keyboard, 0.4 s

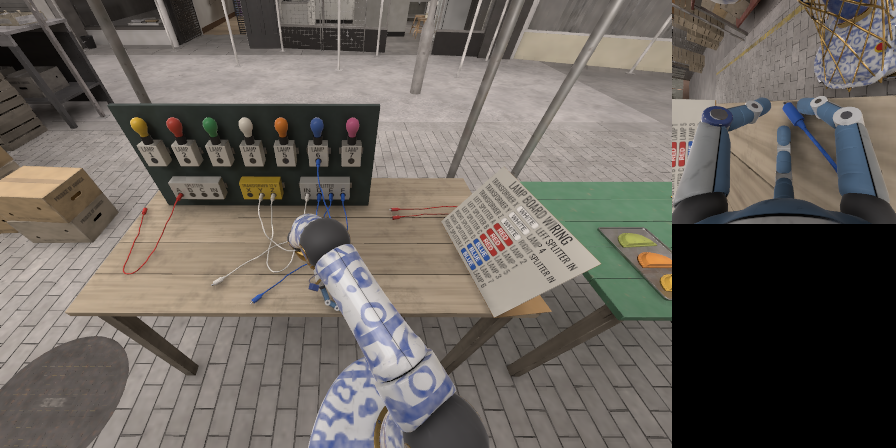R 42 745 387, 62 55 -56, -41 83 36, 36, tips 0 -26 147, 22 13 147, -23 13 147. Base. Head 0 46. Camera 774, 0 72 70, 100 0 0

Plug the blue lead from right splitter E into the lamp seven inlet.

> f19 s1 x1
